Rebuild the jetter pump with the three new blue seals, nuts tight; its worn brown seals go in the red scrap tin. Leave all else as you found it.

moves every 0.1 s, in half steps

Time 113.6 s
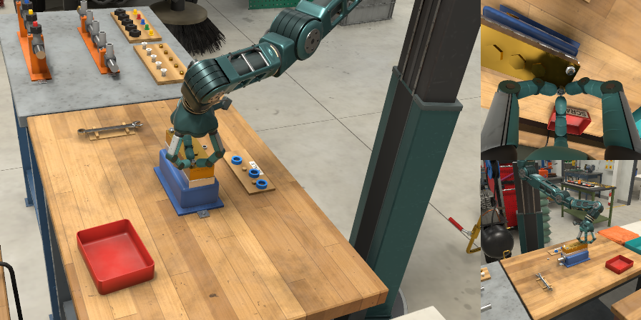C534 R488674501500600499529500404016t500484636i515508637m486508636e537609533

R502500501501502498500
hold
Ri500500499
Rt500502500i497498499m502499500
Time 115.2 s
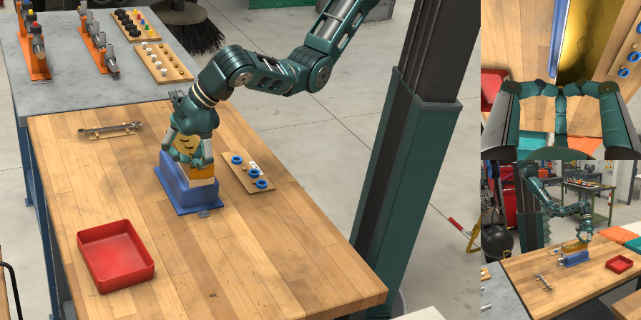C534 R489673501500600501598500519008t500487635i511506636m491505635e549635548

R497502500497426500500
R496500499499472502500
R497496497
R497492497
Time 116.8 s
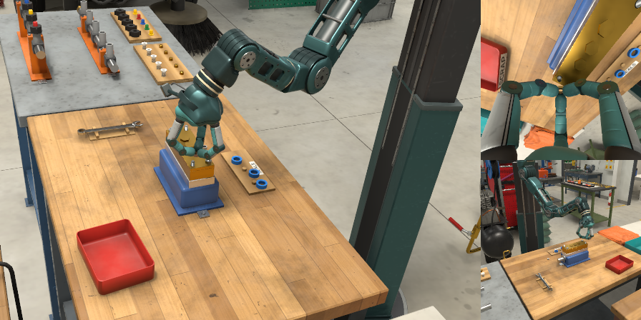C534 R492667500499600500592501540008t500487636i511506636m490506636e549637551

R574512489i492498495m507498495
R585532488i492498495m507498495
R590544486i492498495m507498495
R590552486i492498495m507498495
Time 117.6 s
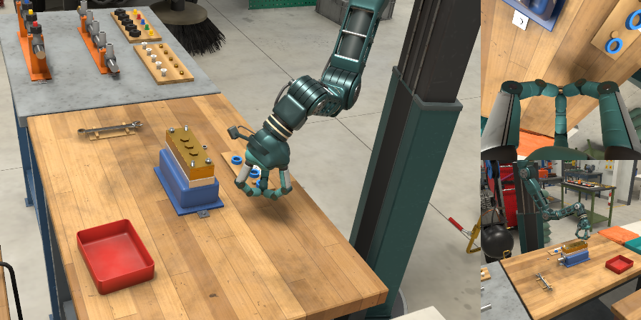C534 R530688494500600500591500541008t500487636i511506636m490506636e572649558

R574566489500500500500i492498495m507498495
R559562491i492498495m507498495
R541554495i492498495m507498495
R521544497i492498495m507498495
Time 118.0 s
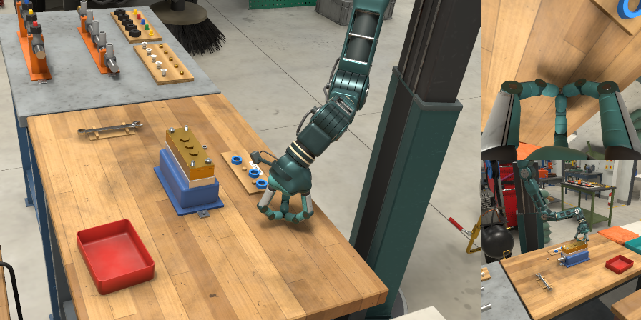C534 R541701492500600500591500541008t500487636i511506636m490506636e578652561

R507534501i492498495m507498495
R501518498i492498495m507498494
Ri492498496m508498495
R500504500i491498495m508498494
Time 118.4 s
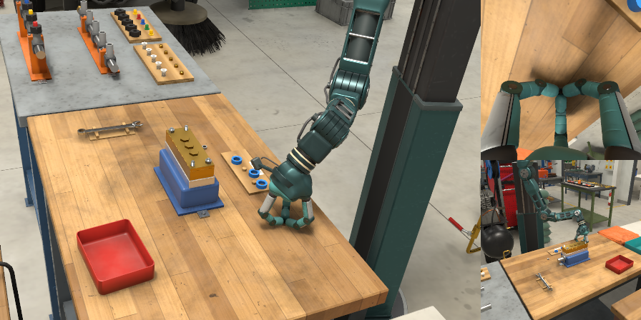C534 R541703492500600500591500541008t500487635i511506636m490506636e579652562

Rt500505497i490498495m509497494
Ri491498495m508498495
Rt500502499i497499498m503499498
Rt500499500i501500500m499500500
Rt500498500m499501500
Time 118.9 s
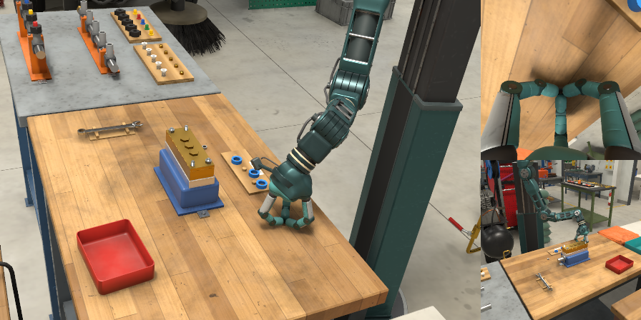C534 R541703492500600500591500541008t500487635i511506635m490506635e579652562

Rt500497500i502501500m498501500
Rt500497500i503502500m497502500
hold
Rt500499501i502501501m497502501
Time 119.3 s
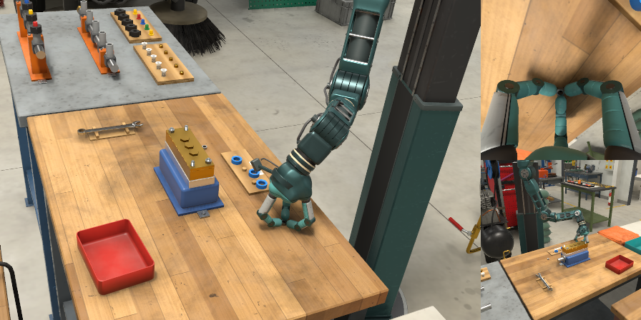C534 R542704492500600500591500541015t500483635i514508636m487508636e579652562

hold
hold
R500496500
R500484500e500484500
R500466500e500466500
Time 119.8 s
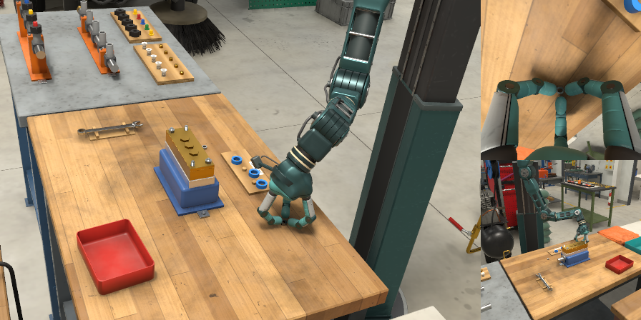C534 R541701492500600500591500541017t500483636i514508636m486508636e579651562

R500456500e498456499
R500458500e500456500
R500468500e500464500
R500486500
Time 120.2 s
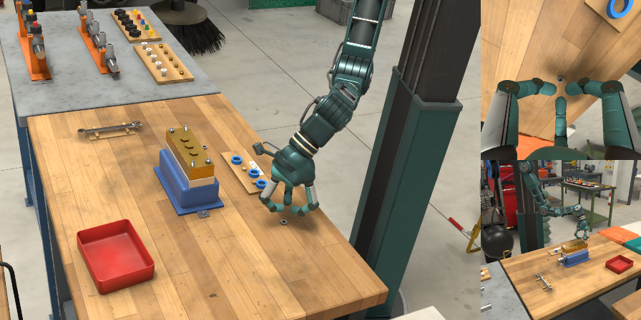C534 R541693492500600500591500541017t500483636i514508636m486508636e579642562

R500498500
hold
hold
hold
R493482505500506500500
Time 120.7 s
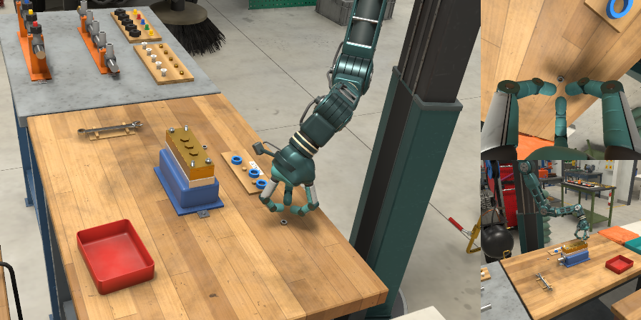C534 R541693492500600500591500541017t500483636i514508636m486508636e579642562

R480462512501514498500
R460452524501530498500
R442450535503546497500
R429452542503556497500
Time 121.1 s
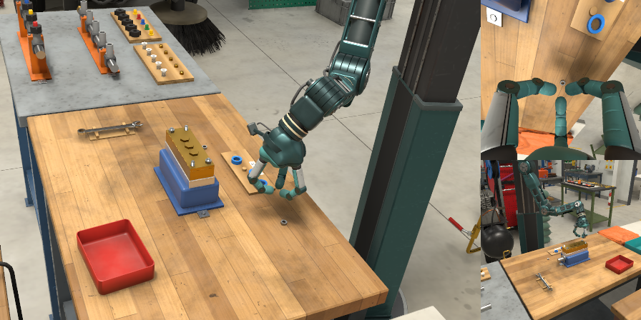C534 R534684497502600501598498520017t500483636i514508636m486508636e575640560

R421456546504560495500
R417460551504562495500
R417464553504564495500
R417468551504566495500
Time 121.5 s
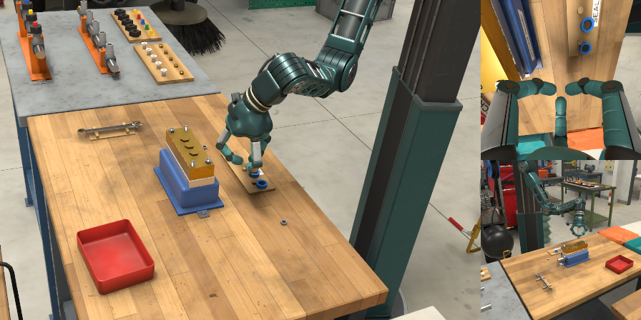C534 R516675508506600500596495473017t500483636i514508636m486508636e565636555

R416472552503566497500
R414474554501566496500
R416476552499566494500
R416478552499564494500
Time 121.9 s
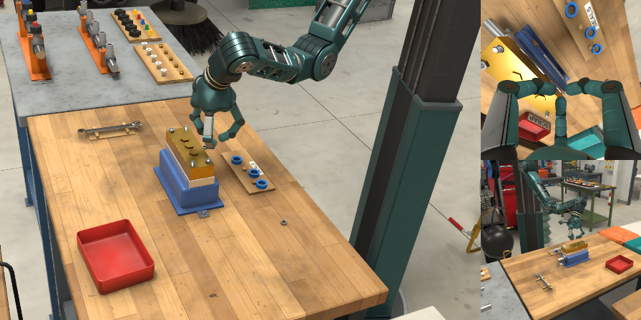C534 R497669519509600497571491430017t500483636i514508636m486508636e550628553

R414482554500560497500
R417486551500558497500
R424492549498554496500
R441502537497548497500
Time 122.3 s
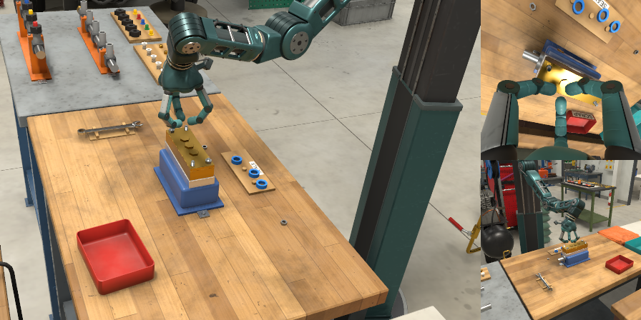C534 R479666530510599491533488406017t500483636i514508636m486508636e534617555

R461510525498542499500
R483516512500534500500
R496516502502526501500
R501510498502516501500
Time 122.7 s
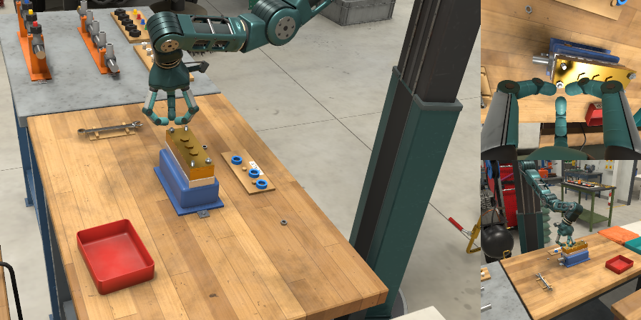C534 R474669534508599489507488401017t500483636i514508636m486508636e528610556

hold
R500500500
hold
hold
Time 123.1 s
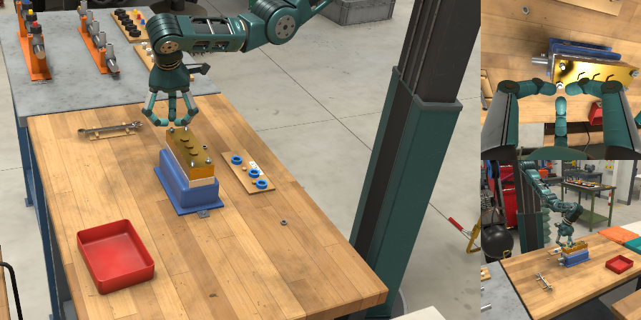C534 R474670534508599488504488401017t500483636i514508636m486508636e527610556

R500504500500494500500
R500510500500490500500
R500518500500486500500
R500520500500482500500
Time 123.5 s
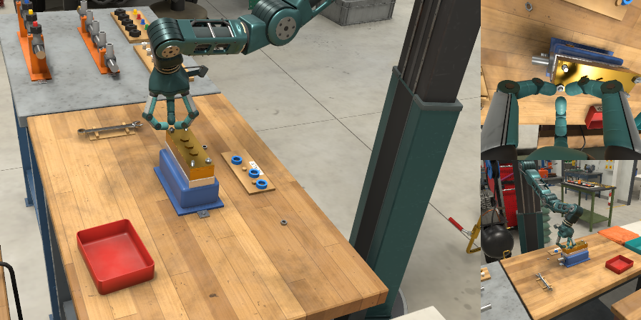C534 R474673534509599489512488401017t500483636i514508636m486508636e528611556

R500518500500484500500
R500512500499488502500
R500506500
R502502501500498500500
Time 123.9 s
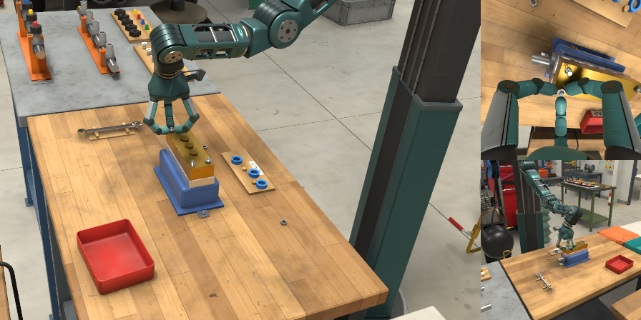C534 R474675534509599489520488403017t500483636i514508636m486508636e529612556

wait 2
Rt500503500i498499500m502499500
R500500500500498500500t500505500i496498500m504498500
Rt500505500i496498500m504498500
R500498500500492500500t500504500i496497500m504498500
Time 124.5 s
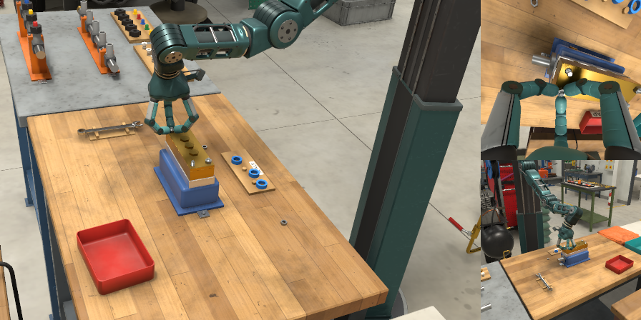C534 R474675534509599490521488403010t500487636i512507637m488507637e529612556

R498498499500468500500t500502498i495497497m505497497
R498500499500440500500
R500502497500412500500t500502498
R500502500500392500500i496497496
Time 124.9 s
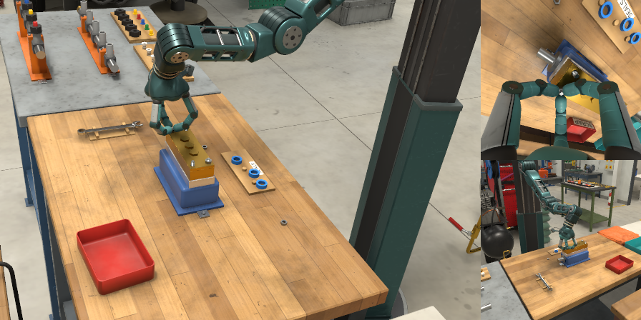C534 R474674534513599494559488420008t500488636i511506637m490506636e533617557

R500502500500384500500t500503498i495497496m504498497
R500502500500382500500i494497495
R500502500499382502500t500504498m505497496
R500502500499390502500t500504497i493496494m506497495
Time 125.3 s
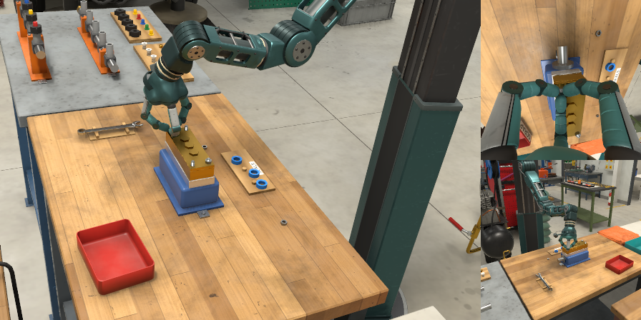C534 R474674534513599507599488495008t500488635i511506636m490506636e540626562

R500502500499430502500
Rt500505497i492495493m507496495
Ri491494492m508495494
Rt500506496i490494492
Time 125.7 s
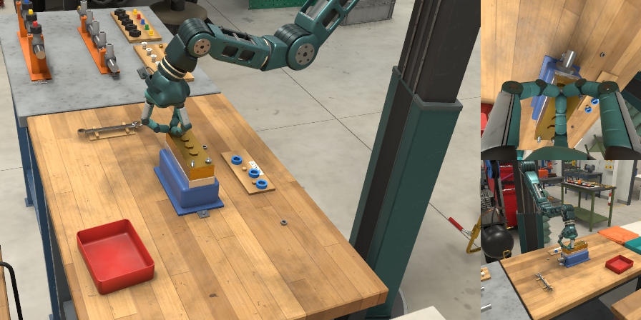C534 R474674534509599510596488525008t500488635i511506636m490506636e542628564

Rt500505497i492495494m507496495
Rt500502499i497498498m502499498
R499502502501506498500t500499500i501500500m499500500
R499502502501532498500t500498500i501501500m499501500
R500502500500560500500t500497500i502501500m498501500
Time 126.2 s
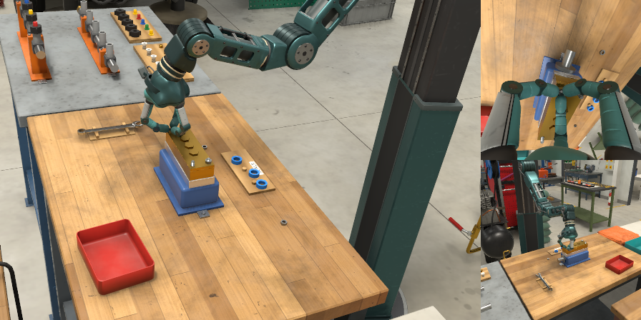C534 R474674534511599509598488515009t500487635i511506636m489507636e541628564

R500502500500588500500i502501500
R499500502500608500500i502501500
R499498502500618500500m499501500
R500500500500618500500
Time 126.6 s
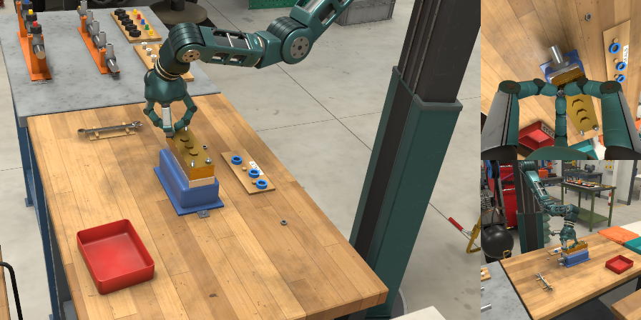C534 R474675534514599499581487443013t500485635i513507636m487507636e536622559

R500500500500618500500
R500500500500618500500
R498500499500618500500t500499501
R500500500500610500500
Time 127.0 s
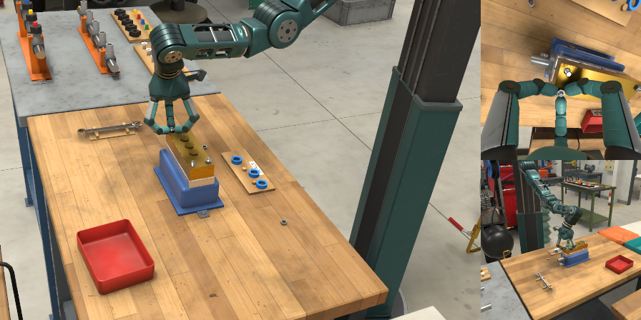C534 R474675534508599488507487401014t500485635i513508636m487508636e528611556

R500498503503568500500m499500501
R499498502501524498500
R500498500500504500500
R500500500
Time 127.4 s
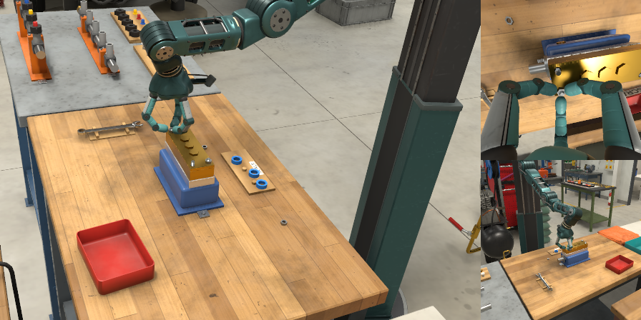C534 R474674534504599487476488404015t500484636i513508636m486508636e525607556

hold
hold
R498500499500498500500t500502501i498499501m503499500
R498500499500492500500t500505501i496498501m504497500
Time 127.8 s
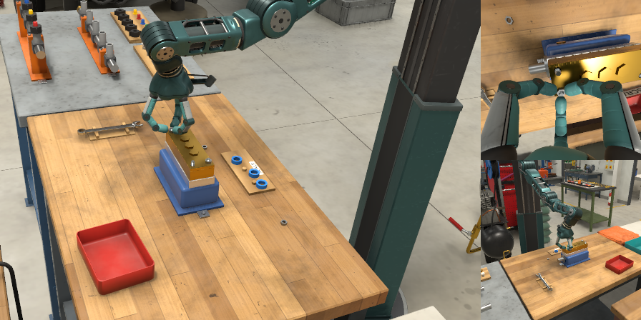C534 R474675534504599487477488403014t500484636i513508636m486508637e525606556

R498500499500470500500t500505500
R498500499499442502500t500505500m505497500
R500500497499412502500t500501499i498499498m501499499
R500502497500390500500t500504496i494497495m504498496
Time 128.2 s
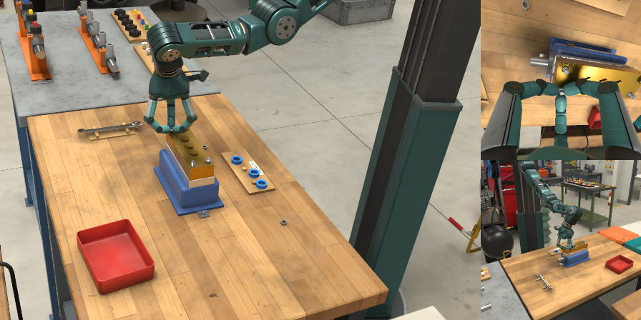C534 R474674534509599489517487402008t500488638i512507638m490506638e529612556

R500502497500382500500t500505496i493496496m505497496
R500502497500382500500
R500502497500382500500i493496496m506496496
R501502498499382502500t500506496m507496495
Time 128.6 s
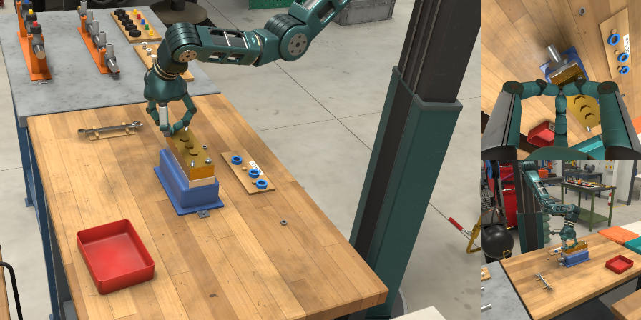C534 R474674534515599500587487452008t500488637i511506637m490506637e537622559

R501502498499380502500t500507496i492495495
R500502500499388502500i491495494m508495494
R498502499499432502500
R498504499499476502500t500508495i490494493m510494493
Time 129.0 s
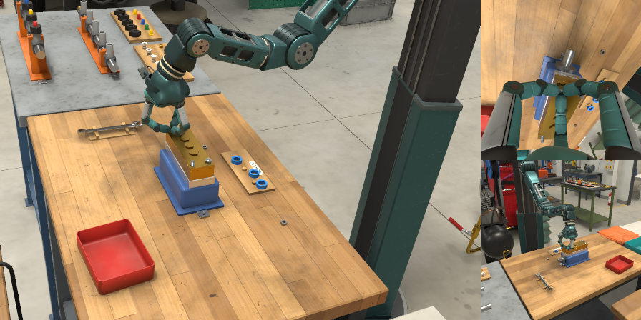C534 R474674534510599510597488523008t500488637i511506637m490506637e541628564

hold
Rt500509494i489493492m511493492
Rt500507495i491495494m509495494
Rt500502498i497498498m503498498
R498504499500504497500t500499500i501500500m499500500
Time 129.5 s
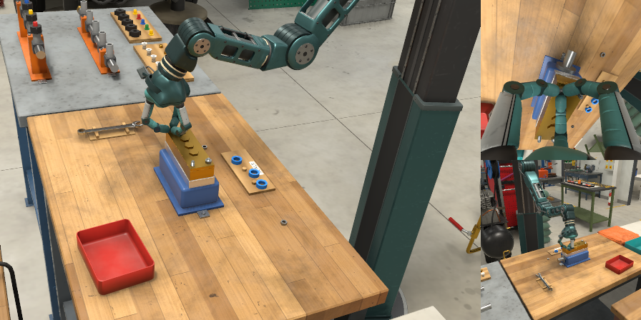C534 R474674534509599510596488525008t500488637i511506637m490506637e542628564

Rt500498500i501501500m499501500
R500504500500510500500t500497500i502501500m498501500
R500502500500538500500t500497500i502501500m497502500
R500502500500570500500t500497500i503502500m497502500
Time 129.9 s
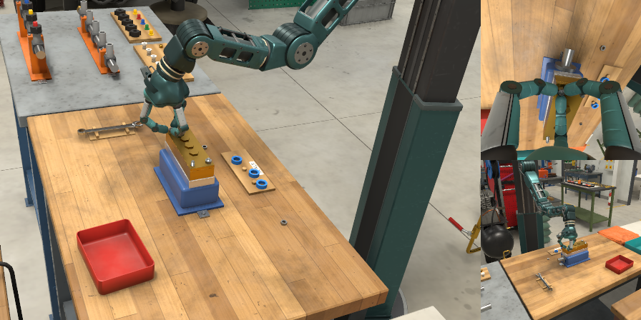C534 R474675534512599507599488505013t500485637i513508637m487507636e541627564

R500500500500596500500
R500500500499610502500
R500500500500616503500t500499500
R499500502502618501500
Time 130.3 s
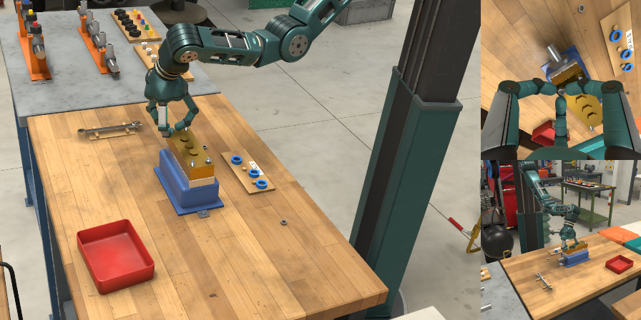C534 R474675534512599496571488430017t500483637i514508636m486508637e536621559

R500502500502618501500i500500501
R500500500502618501500
R500500500502618501500
R499498502502610501500
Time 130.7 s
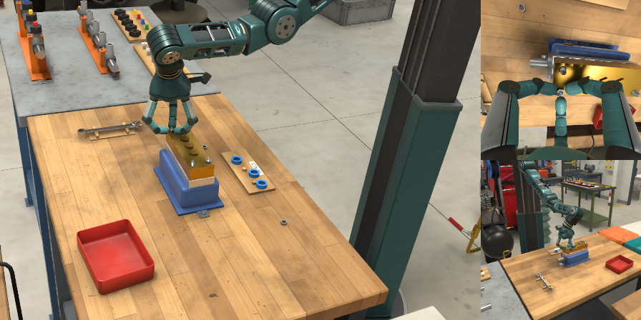C534 R474675533505599489491490401017t500483637i515508637m485508637e528610555

R500498503500568500500
R500500503500524500500
hold
hold
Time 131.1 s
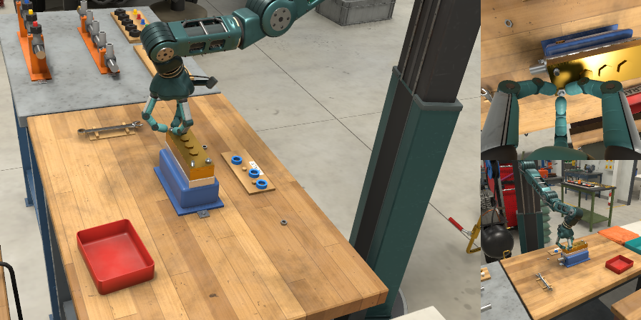C534 R474675534502599489471490405017t500483637i514508637m485508637e525606555

hold
hold
R498498499t500505500i495497499m504497500
R498498499500494500500
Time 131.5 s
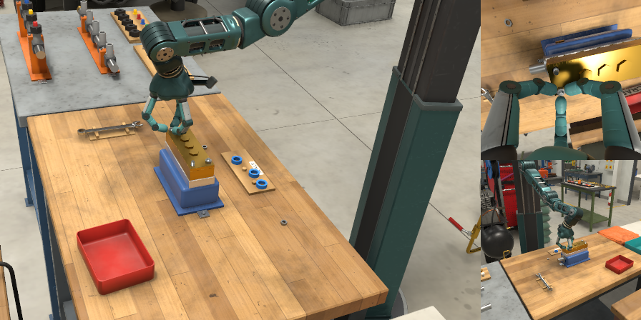C534 R474674534502599489472490405012t500486637i512507637m487507637e524605555

R498500499500468500500t500505500i495497500m504497500
R500500500500440500500t500500499i500500499m505497500
R500502497500412500500t500499499
R500504497500392500500t500504497i494497496m505497496
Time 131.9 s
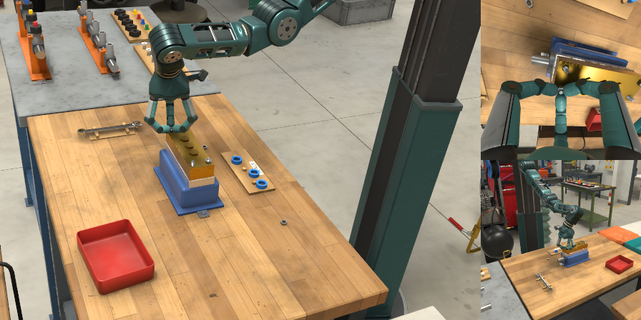C534 R474674533508599491522489403008t500486636i512507636m491505637e528611555

R500504500500382500500m503498496
R502502501502380501500t500505498
R500502500502382501500t500505498i493496496m504498497
R500504500500382500500i493495495m505497496
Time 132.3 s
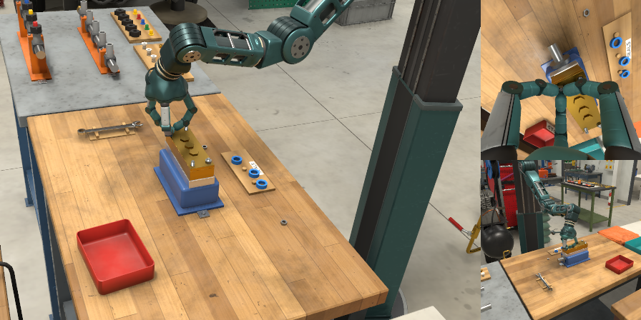C534 R474674533512599501589490456008t500487636i511507637m491505636e537622559

R500504500497380500500t500505497i492495494
R499504502499388502500t500506497i491494494m506496496
R497504500499432502500t500506496i490494493m507496495
R497504500499476502500
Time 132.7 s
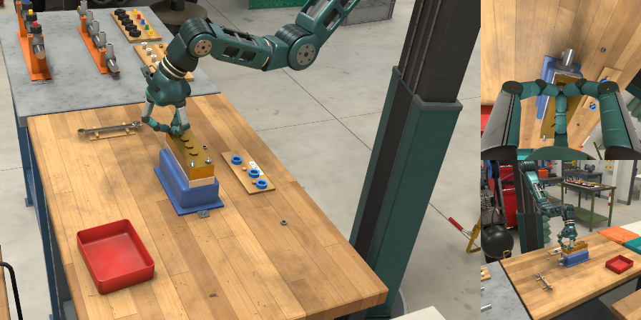C534 R474674534509599508598490518008t500487636i511507637m491505636e542628564

Rt500507496i489493492m508495494
Rt500508495i488493491m509495493
Rt500506496i491494493m507496494
Rt500502499i497498498m503499498
R497504500500506500500t500499500i501500500m499500500
R496504502500532500500t500498500i501501500m499501500
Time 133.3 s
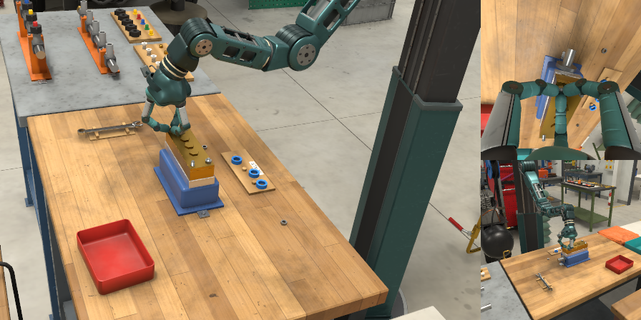C534 R474674534508599507598491518008t500487636i511507637m491505636e542629564

R497504500498560499500t500497500i502501500m498501500
R497502500498588499500t500497500i503502500m498501500
R499502502501608498500m498501500
R500500500501616498500m498501500
